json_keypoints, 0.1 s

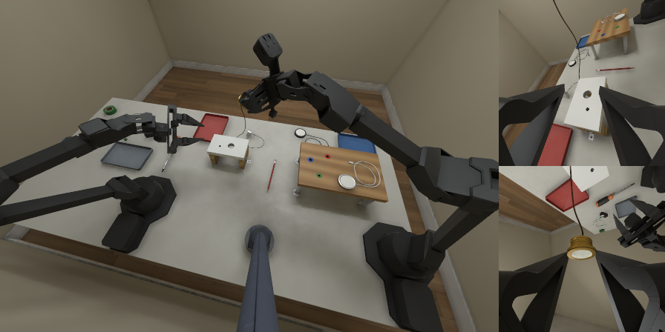R 316 116 1133, 39 77 -51, -88 48 6, 34. L 264 265 1010, 43 -79 -43, -86 -22 -46, 42. Camera -93 15 1434, 52 11 -85, 22 -98 0
{"right": {"points": [269.6, 23.9, 1194.3, 339.5, 103.3, 1131.7, 292.5, 129.1, 1134.9]}, "left": {"points": [211.5, 360.4, 1061.3, 236.8, 258.2, 995.9, 290.4, 272.0, 1024.7]}}

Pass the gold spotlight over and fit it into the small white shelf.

{"right": {"points": [260.6, 29.5, 1198.2, 321.8, 112.9, 1133.6, 282.4, 131.9, 1135.6]}, "left": {"points": [197.1, 367.1, 1047.7, 222.6, 265.6, 981.2, 276.1, 279.3, 1009.9]}}
